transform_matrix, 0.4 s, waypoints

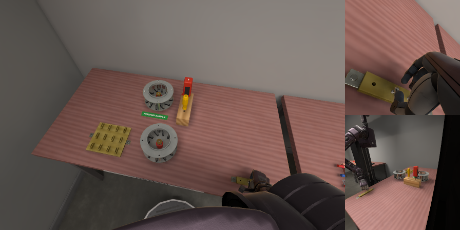R 180 -396 28, 0 0 -100, 77 -64 0, 7, tips 14 25 91, 15 54 92, 5 36 62, -8 34 56, -18 33 50. Base. Head -14 56. Camera 117 -20 798, 54 -13 -83, -23 -97 0
matrix: 0.643 0.766 0.001 0.180 0.766 -0.643 -0.002 -0.396 -0.001 0.002 -1.000 0.028; gripper: 0.007; thumb: 0.014 0.025 0.091; index: 0.015 0.054 0.092; middle: 0.005 0.036 0.062; ring: -0.008 0.034 0.056; little: -0.018 0.033 0.050
base: 0.000 0.000 0.000
head: -0.236 0.986

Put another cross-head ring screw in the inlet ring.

matrix: 0.641 0.767 0.000 0.181 0.767 -0.641 -0.002 -0.396 -0.001 0.001 -1.000 0.019; index: 0.015 0.053 0.092; little: -0.017 0.033 0.050
